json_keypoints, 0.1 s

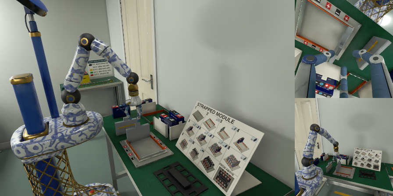R 403 -168 158, 0 -2 -100, -1 100 -2, 53, tips 0 -35 147, 30 17 147, -29 17 147. Base. Camera 33 -1170 665, 39 86 -34, 90 -43 -6
{"arm": {"points": [402.9, -165.7, 278.2, 403.5, -204.1, 158.9, 402.7, -131.5, 157.6], "thumb": [0.0, -34.9, 146.9], "index": [29.6, 16.9, 146.6], "middle": [-29.3, 16.9, 146.7]}, "base": [0.0, 0.0, 0.000]}

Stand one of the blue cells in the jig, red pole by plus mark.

{"arm": {"points": [402.8, -117.2, 280.2, 403.0, -166.1, 161.0, 401.9, -72.1, 159.5], "thumb": [0.0, -44.6, 146.8], "index": [38.6, 22.4, 146.5], "middle": [-38.8, 22.5, 146.8]}, "base": [0.0, -0.1, 0.000]}
